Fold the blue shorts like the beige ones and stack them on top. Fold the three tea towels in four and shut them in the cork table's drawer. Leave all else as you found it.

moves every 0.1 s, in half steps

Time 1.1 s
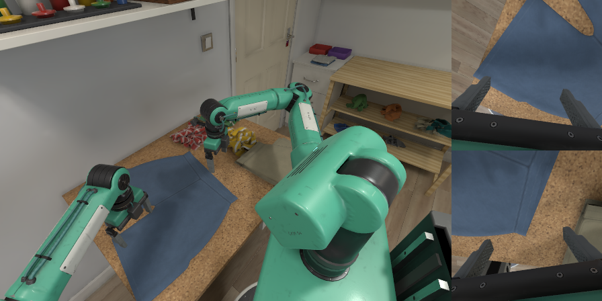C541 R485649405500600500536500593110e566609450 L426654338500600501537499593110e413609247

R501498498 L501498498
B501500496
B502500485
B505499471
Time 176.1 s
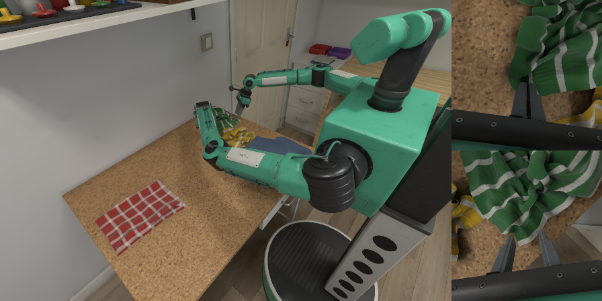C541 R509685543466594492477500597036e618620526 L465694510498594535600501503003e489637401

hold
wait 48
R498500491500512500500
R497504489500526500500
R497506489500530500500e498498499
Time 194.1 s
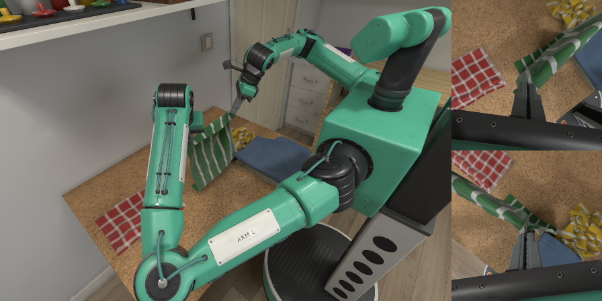C541 R501612433458591497494500600002e582574507 L466612392497590543600500507002e469610289

R504456501e498462499 L502454501e497462505
R504446501e499456498 L502444501e496456509
R504450501e499458498 L504450501e496460507
R504456501e498462499 L504456499e499462504
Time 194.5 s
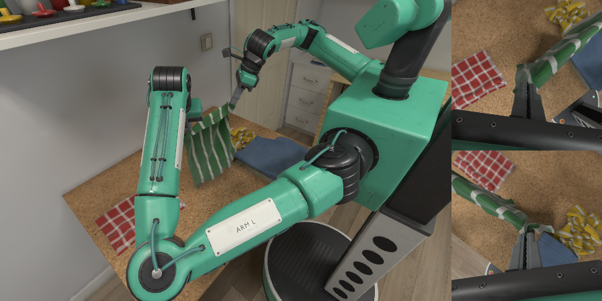C541 R501603433458591497494500600002e583565507 L466603392497590543600500507002e468601290

R504460501e498462499 L502460499e499460502
R504460501e498462499 L502458501e499460502
R504456501e498460499 L502454501e499460504
R504454501e498458499 L504454499e499458502
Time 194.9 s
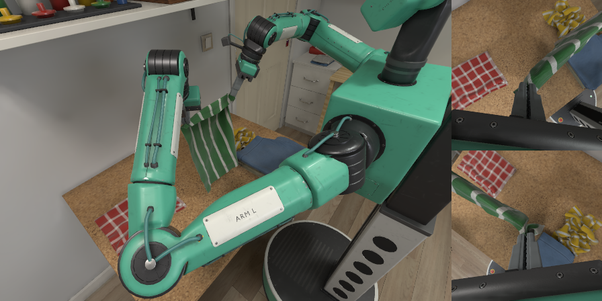C541 R501594433458591497494500600002e583556507 L466594392497590543600500507002e468592290

R504456501e498458499 L504456499e500458500
R504456499e498458499 L502456499e499458502
R504456499e498458499 L502456501e499456502
R504464501e498462501 L502464501e501458498
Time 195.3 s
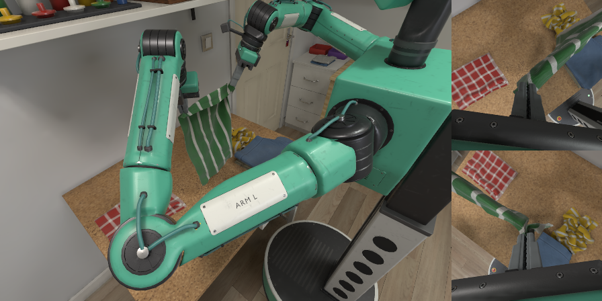C541 R501585433458591497494500600002e582546507 L466585392497590543600500507002e468582290

R504478501e498476501 L504476499e501472496
hold
hold
hold
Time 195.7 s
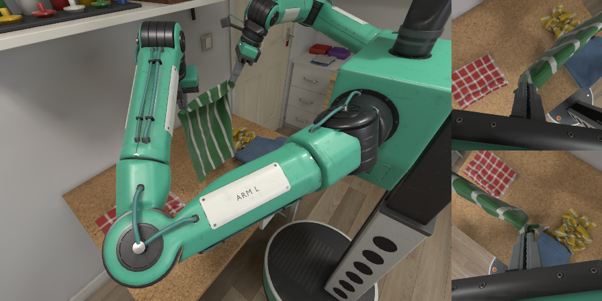C541 R501581433458591497494500600002e582543507 L466581392497590543600500507002e469579289

hold
hold
hold
hold
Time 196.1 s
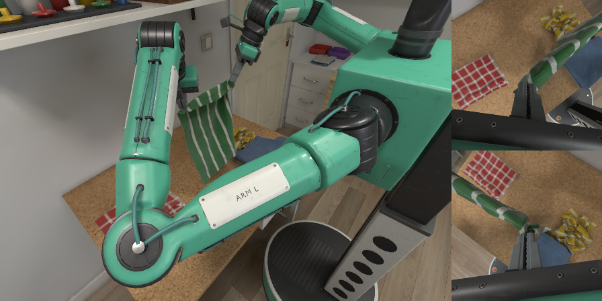C541 R501581433458591497494500600002e582543507 L466581392497590543600500507002e469579289

hold
hold
hold
hold
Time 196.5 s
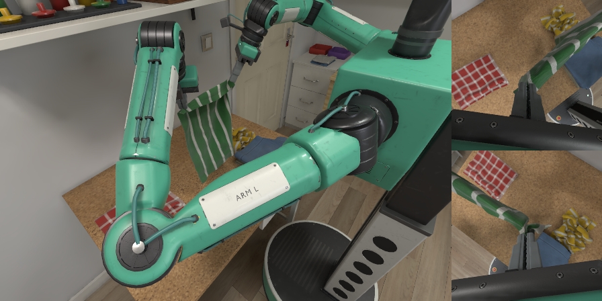C541 R501581433458591497494500600002e582543507 L466581392497590543600500507002e469579289

hold
hold
hold
hold
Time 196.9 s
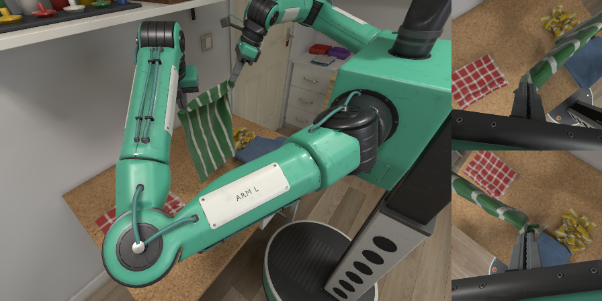C541 R501581433458591497494500600002e582543507 L466581392497590543600500507002e469579289

hold
hold
hold
hold
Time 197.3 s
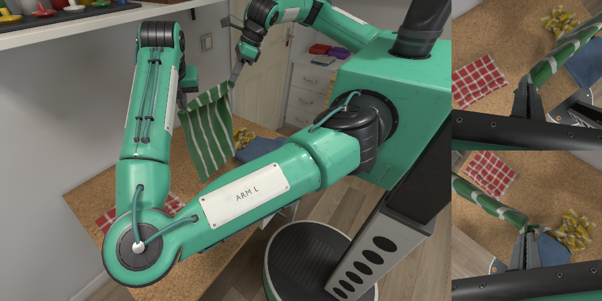C541 R501581433458591497494500600002e582543507 L466581392497590543600500507002e469579289

hold
hold
hold
hold
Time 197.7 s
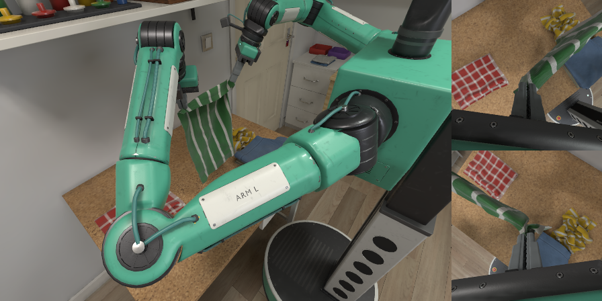C541 R501581433458591497494500600002e582543507 L466581392497590543600500507002e469579289

hold
hold
hold
hold
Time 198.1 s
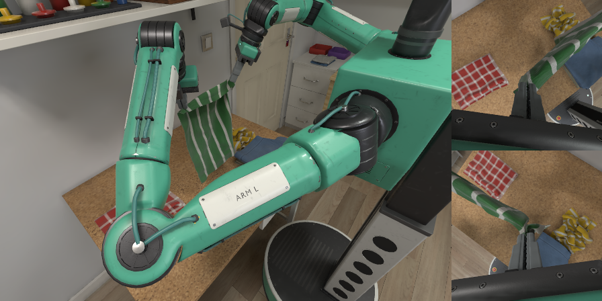C541 R501581433458591497494500600002e582543507 L466581392497590543600500507002e469579289

R509500498 L505498495
R528504480 L521502475
R549508461 L539508454
R555514457 L542514449
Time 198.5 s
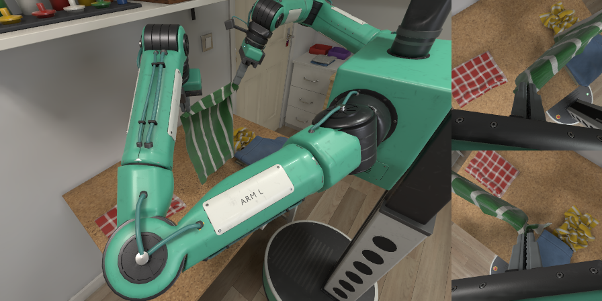C541 R506582429457590497494500600002e582543507 L470582388497590543600500507003e472577283

R547520463 L536518456499502502500
R533526478501502498500 L523524469
R521532491 L511530482
R508538502e496514501 L503538495
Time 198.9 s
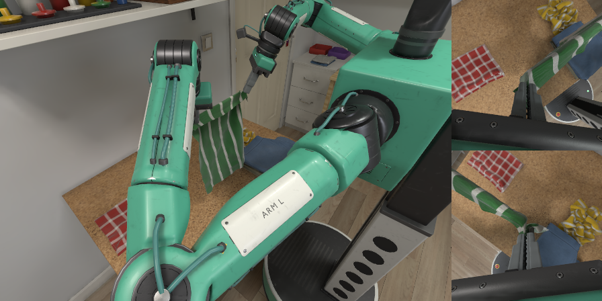C541 R513588423457590497494500600002e581544506 L475588381497590543600500505003e480574272

R500544508e497518503 L496544501
R494550515 L490548508
R489554518 L484552512
R483552525501500496500 L479550517498498501500
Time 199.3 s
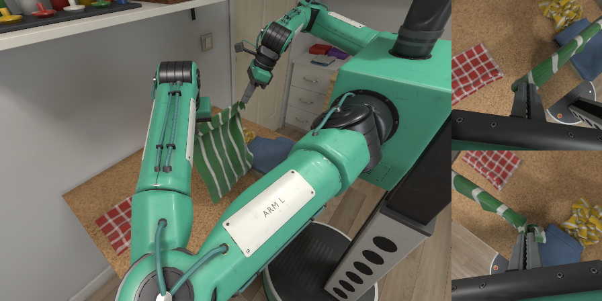C541 R511597424457590497494500600002e580550507 L473597382498590543600500505003e481574271

R478548529 L472546521496498501500
R470544536501502496500 L465542530494500500500
R465542540501502496500 L460542535
R459542545501502496500 L455540538496498501500
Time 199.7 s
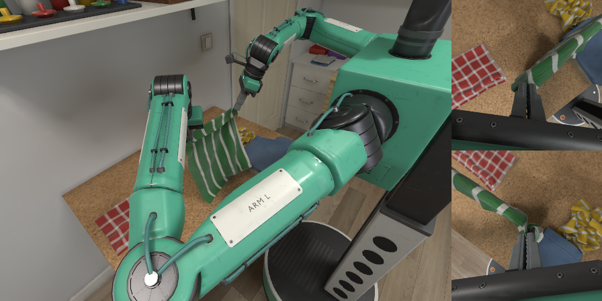C541 R503608431460592497494501600002e580557509 L466608389499591541600499505003e476581278

R457538546503502497500e496520501 L454538540495498503500e470530550
R459536547503500495500e492516498 L454536540495500503500e472528553
R459534545 L455532538495500503500
R462532544 L457532536
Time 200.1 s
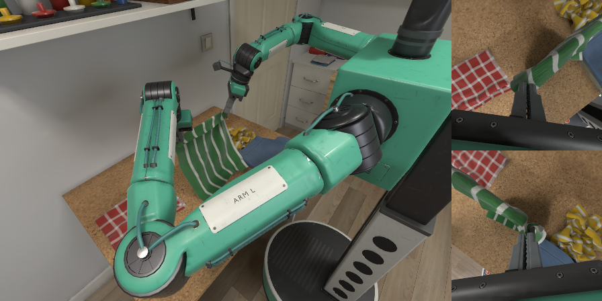C541 R493616440462593497493501600002e579562509 L456616398498592538600500505003e471587288

R464530542 L457528536
R464528542 L460526535
R464528542 L460526533
R464526542 L460526533
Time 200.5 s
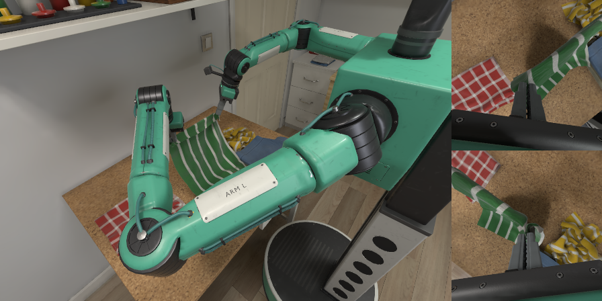C541 R485623448462593497493501600002e578567508 L447623406498593538600500505003e467593297

R463526540e488510491 L460524535
R464524542e486514490 L460522535
R464522542e486516490 L460522535
R465522540 L460520535
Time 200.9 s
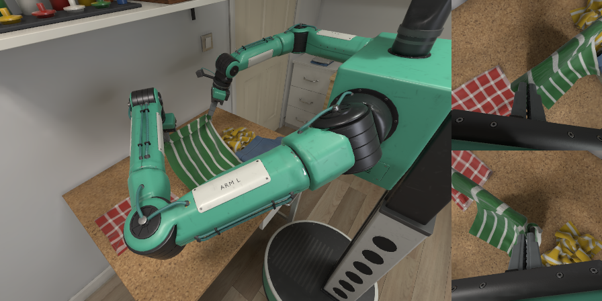C541 R477627454462593497493501600002e576570507 L439628412498593538600500505003e465596306

R465522540 L460520533500498500500
R464520542 L460518533
R464520542 L460518535
R462518544 L457516536
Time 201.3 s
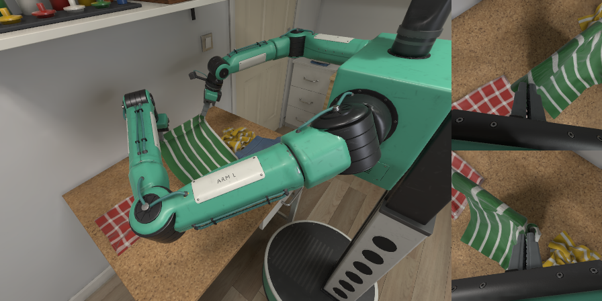C541 R467633463462593497493501600002e573574504 L429633421498592538600499506003e463599315

R459516547 L457514538
R454512550e470510471 L452510541
R453510552 L449510544499500502500
R453510552 L449510544
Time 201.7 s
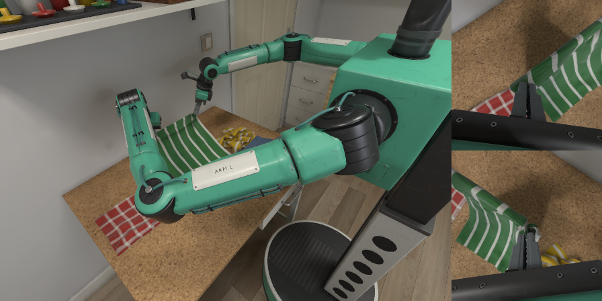C541 R457636472463593497493501600002e568577499 L419636430499593538600499506003e462601328

R456512550 L453508544
R459512545 L459510539
R467512539 L465512532
R478516529502502501500 L474516522
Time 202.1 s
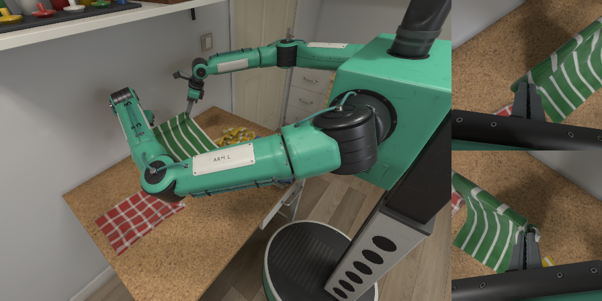C541 R447639481463593497493501600002e562580491 L410639439498593538600500506003e462600341

R489522520 L484520514
R502534509501502498500 L498532501496500499500
R511546497497502495500 L506546491495500497500e506510510
R521556489495500495500 L515556483495500497500
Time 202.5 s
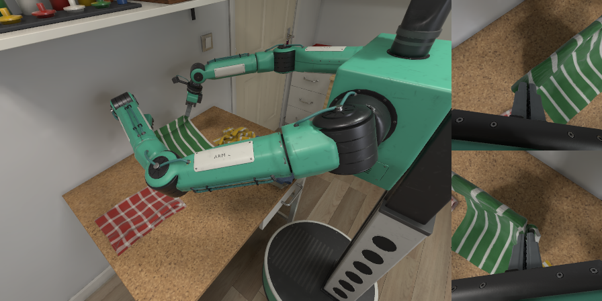C541 R446645483463593497494501600002e559584488 L408645440499593537600499505002e462602344

R527560484496500493500e500526492 L523556477495500497500
R537554479492500490500e501522496 L532552471490500491500
R543542470489502487500e503528497 L538542465487498488500
R553536462488502484500e509526504 L547534456485498486500
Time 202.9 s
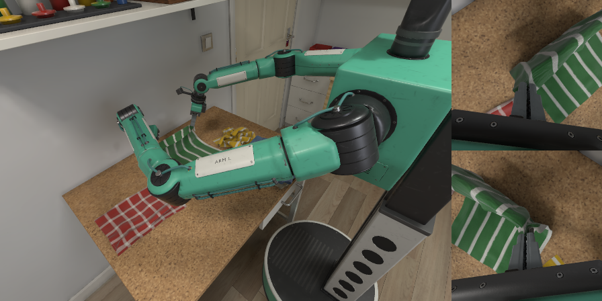C541 R452658477470595490494508599002e561590489 L414658435506595530600492506002e464606341

R556532459488500484500 L550528453487500486500
R540516475492500490500 L533516467490500491500
R519504492 L512502485495500497500
L503498497
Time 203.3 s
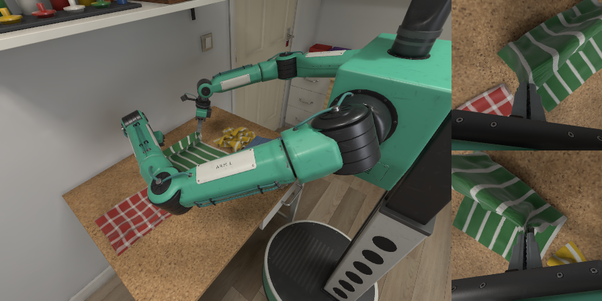C541 R459662471477596484495515599002e564592491 L421662428512596524599486507003e464608337

R505500505501500498500
hold
hold
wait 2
R505500503
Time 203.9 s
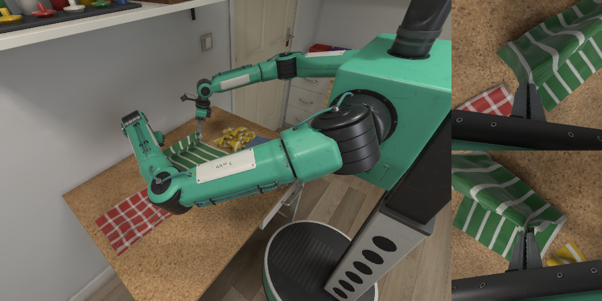C541 R459662471477596484495515599002e563592491 L421662429513596524599485507002e464608337

hold
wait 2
R520508501497500495500 L516506494497498497500
R533516500494498492500 L532514490493498494500
R539522500492498492500 L538520487489496493500
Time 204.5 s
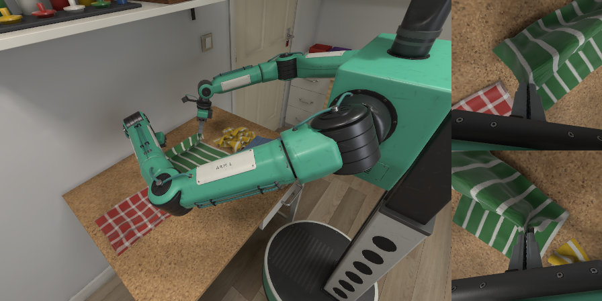C541 R461664470480596482495518598002e565594492 L424664428515596523598483508002e465609336

R539522500492498492500 L538520487489496493500
R538522496492496492500 L538522487489496493500
R538524496492496490500 L537524485489498493500
R538524496492498490500 L537524485491498494500
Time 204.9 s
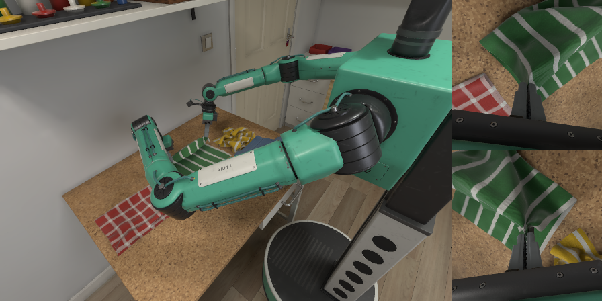C541 R469669469486596475493524597002e568598494 L432669425520597516597478512003e466612335

R539526494492498492500 L537524485491496494500
R539528492494498492500 L538524483491496494500
R539528494494498492500 L538526483491498494500
R539528492494498492500e508514502 L536526483491500494500
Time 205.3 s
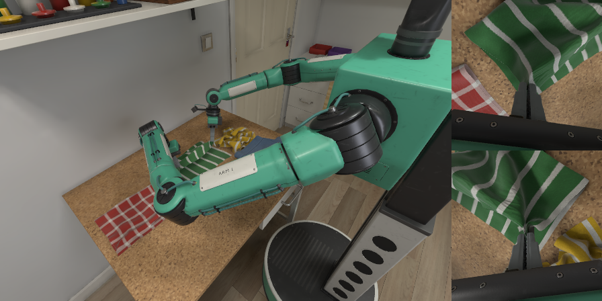C541 R476675467491595469493530595002e571602496 L439675423525596512595474515003e467615333

R538530489494498492500 L538528483491500494500
R538530489494498492500 L536530483491498494500
R538530489494500492500 L534530482493498494500
R526518495497500495500 L522518487
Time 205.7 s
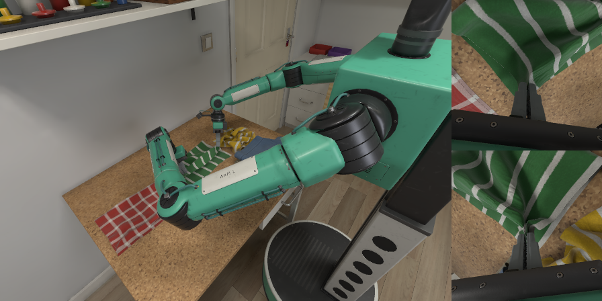C541 R483682464497593464494535593002e575605497 L447682419529595507594470517003e469618332

R513506499 L510504494498500499500
hold
hold
hold
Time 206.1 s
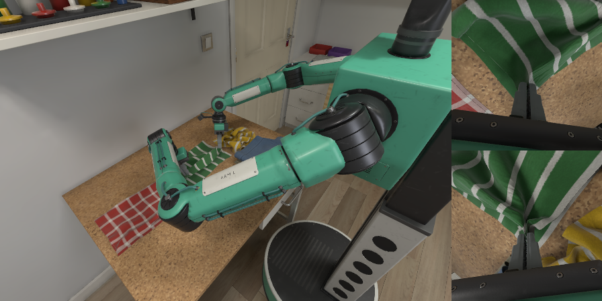C541 R484682463497593464494536593002e575606497 L448682419530595507594469518003e469618331

R505510503503500503500 L501510496501500504500
R505522503505500505500 L501522496504500507500e502504494
R508528502507500506500 L503528495504500507500e502504492
R508528502507500506500 L502526494504500507500
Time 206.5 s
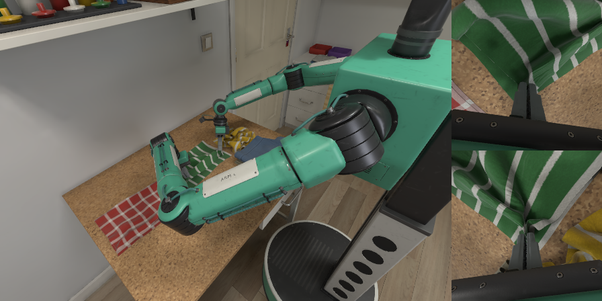C541 R484687463494594467492533594002e576608497 L448687419526596509595472517003e469619329

R507528504509500506500 L501526496506500508500
R505526505507500506500 L501524496506500508500
R507518504505500503500 L501514496
hold
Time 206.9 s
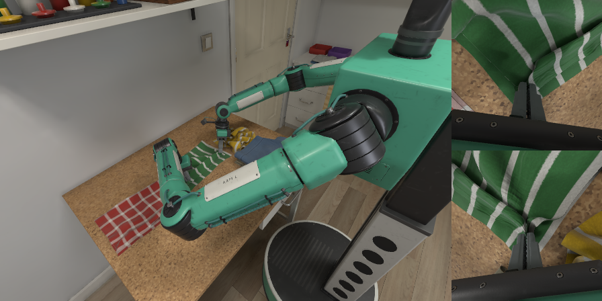C541 R484690463489595470491529595003e578610498 L448691418523596513596475516003e471621327

hold
L501500498
R506508502
R506508502
hold
R506502502 L501492498
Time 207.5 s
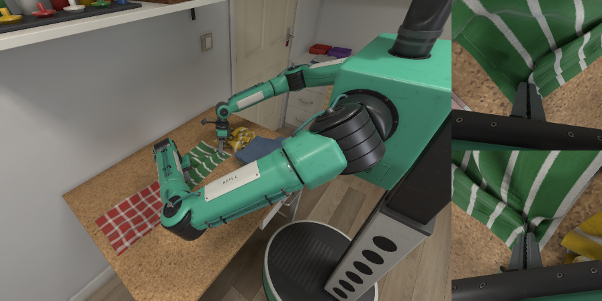C541 R484690463489595470491529595003e578610498 L448691418523596513596475516003e471621327

R508488500 L501480496
R511478499 L502470494
R513478497e501482511 L506474491
R518482496 L509482488
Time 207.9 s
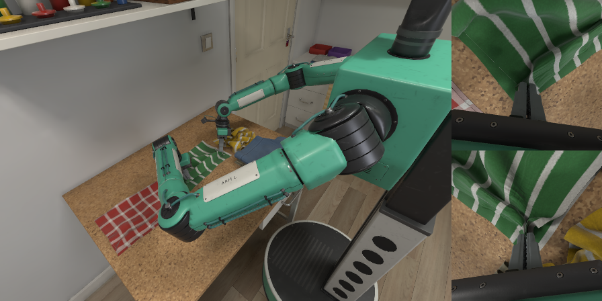C541 R485687462490595470491529595002e578607500 L449688418523596513596475516003e470619325

R522492495 L514492487
R522502495 L512500487499500502500
R515508500502502501500 L506508491501500504500
R507512504504502501500 L499514496
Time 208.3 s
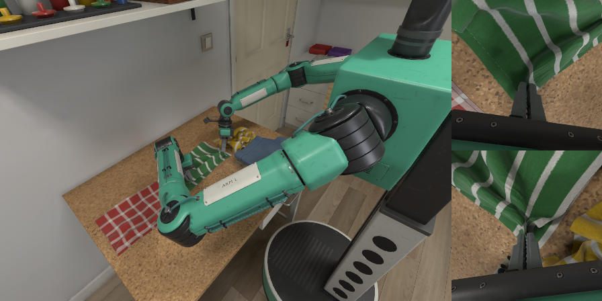C541 R488687460489595471491529595002e580607501 L451687416522597514596476515003e471619322

R502518507505500503500 L497520497501498504500
R502518507 L499520498501498504500
R505510505 L499510498
L499502498499500502500
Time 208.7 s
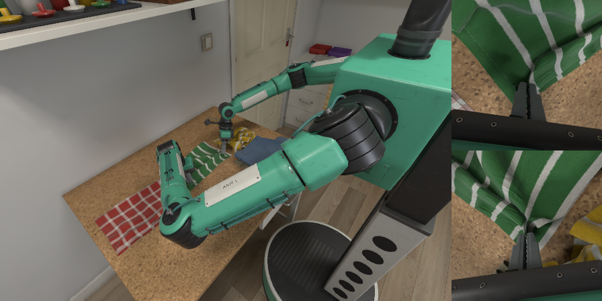C541 R487689461487595472490527596002e581608501 L451691416521597515596477516003e471621322

hold
R505504505
R505504505502502499513 L499498496499500502512
hold
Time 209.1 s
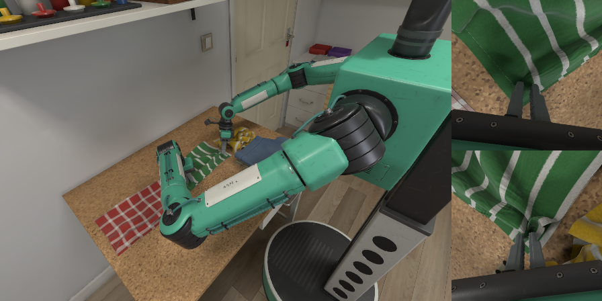C541 R488690461487595472491527596008e581608501 L451691416520597515596478515011e471621322

R505502503
R504498501
R504498501500500500515 L502498501500500500515
R504498501
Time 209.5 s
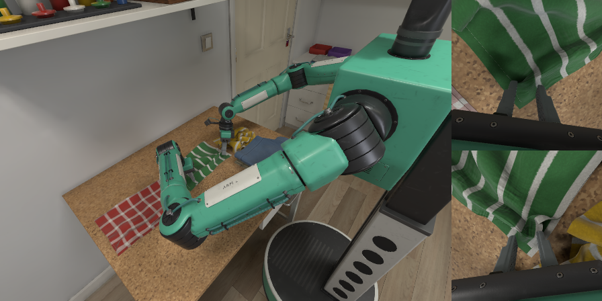C541 R488690461488595473491526596030e581608501 L451691416520597515596478515030e471621322

R504498501
R504484501503498503500 L502484499503502503500
R506464502506496508505 L502466499507506506505
R506442502507494512500 L502448499510508509500
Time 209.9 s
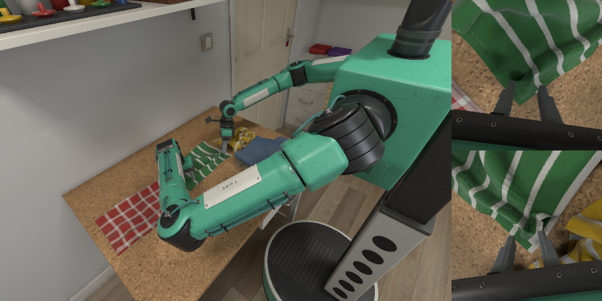C541 R488685462485596475488523597035e582606503 L451687415518597518597480512035e471620320

R506430502507492512500 L504434501512510509500
R505428505508488510500e508458523 L503434503510514509500
R506436508508480510500e507460520 L503442505508522508500
R508444517506476510500 L503448511509526506500
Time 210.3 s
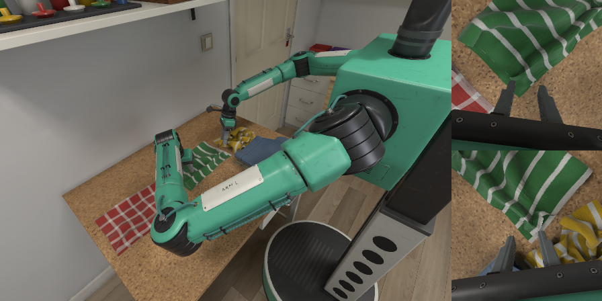C541 R489672463480596479478517596035e585598509 L451675416514596523599485500035e470615315

R512448524506474510500 L506450518511528507500
R516448535508474510500 L507452527511528507500
R518448540508474510500 L510454532508528508500
R520452549506474510500 L511456538508528508500
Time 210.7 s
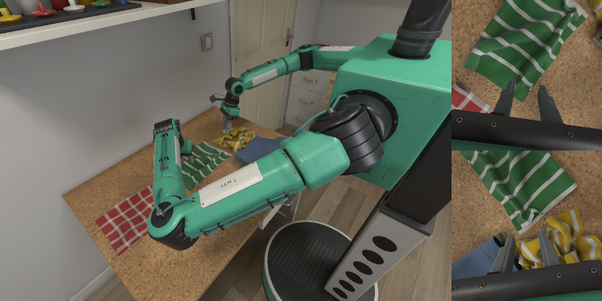C541 R492660471476595479456509590035e591592514 L452664422514595527597492476035e468613317

R521454555506474510500 L509456544511528507500e488488536
R523456560506474510500 L510460548511528507500
R524458564508474510500e539476523 L509464552508528508500
R520470551506480508500 L508474539507520506500
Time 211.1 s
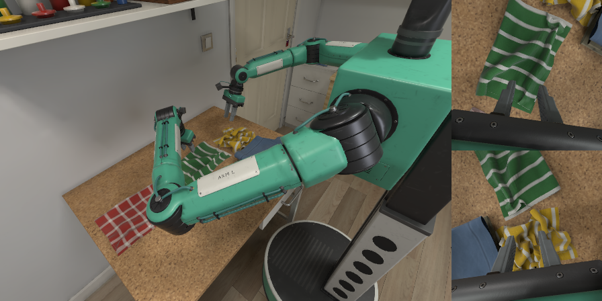C541 R496651484473594479440500580035e600587520 L453657433515594530590500457035e466610325

R510486523 L506486518
hold
L501498498500500500500
L501498498500500500503
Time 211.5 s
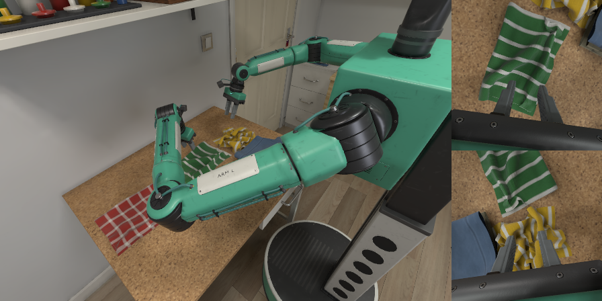C541 R497651485473594479438500579035e602586521 L453656434515594531589500455035e466610327

R488510499500496500500 L492506500500502500500
R463528499500492500503 L473520501500506500500
R445540496500490500500 L458532501500508500500
R440542492500488500500 L454534502500508500500
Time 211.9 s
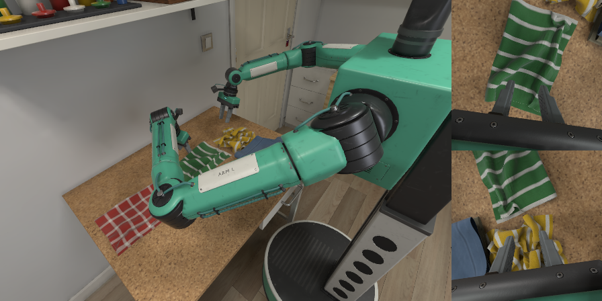C541 R488657485475594477433500575038e595590517 L447661434517594530587500451038e466611329

R442538493500488500500 L458532501500508500500
R444538493500490500500 L458530501502506501503
R445538496501490502500 L458530501502506501500
R443540495501488502503 L458532501500508500500
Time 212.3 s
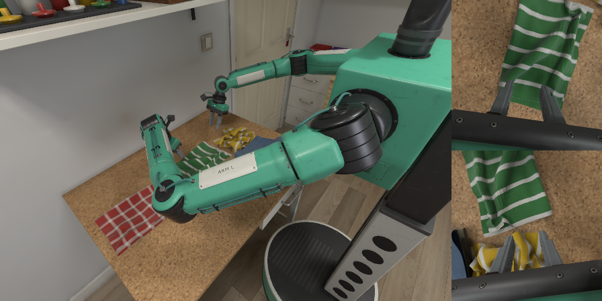C541 R477665484477594475428501569038e582596507 L438667435518594529585500447041e466612334

R443540495502488501500 L458532501499508502500
R441538495500490500500 L458532503499508502500
R445536496499490502500 L460530502500506500500
R452532495501490502500 L467524502500506500500
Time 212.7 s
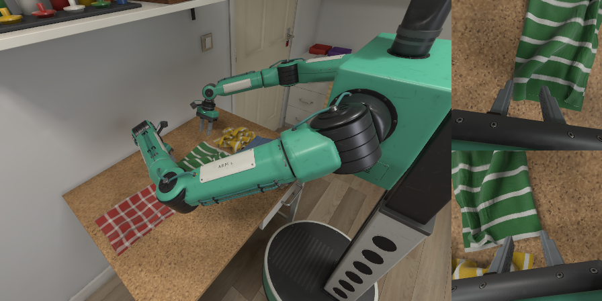C541 R464674483479594473422501563041e567600492 L428675435520594528582500442041e467613341

R459528498502492501500 L470520503499506502500
R478516496502496501500 L483510502
hold
hold
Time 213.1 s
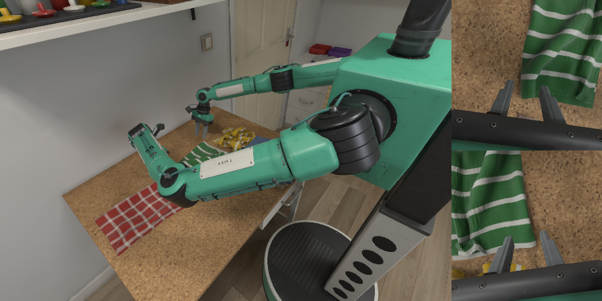C541 R458679482480594472420501560041e558601478 L423678435520594527580500440041e467613346

hold
hold
hold
R507494498 L502500501
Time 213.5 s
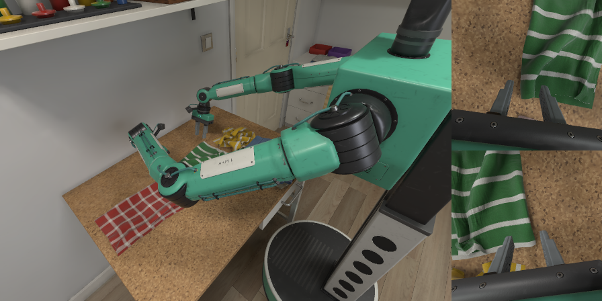C541 R458679482480594473420500560041e558601478 L424678435520594527580500440041e467613346

R511494499
hold
hold
hold
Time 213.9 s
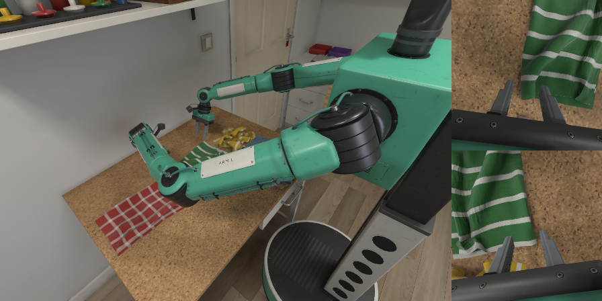C541 R459678482480594473420500560041e559601480 L424678435520594527580500440041e467613346

hold
R504498499500512500500 L504500501500486500500
R504500499500526500500 L505502503500472500500
R505502497499532502500 L507502504500466500500
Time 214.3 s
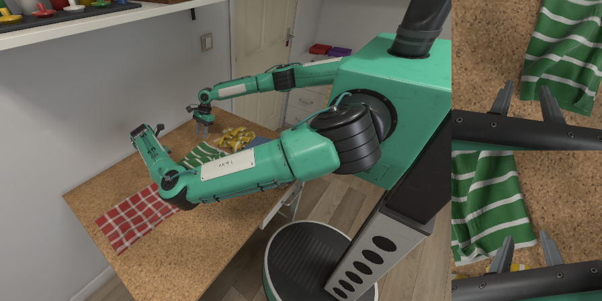C541 R458679482477594475428500569041e561602482 L424679436516594529587500451041e467614344

R503502497499532502500e510500517 L505502503500466500500
R502502499500530500500 L505504503500466500500
R501502498500530500500 L503504503499466502500
R501502496500532500500 L503502503499466502500e501502490
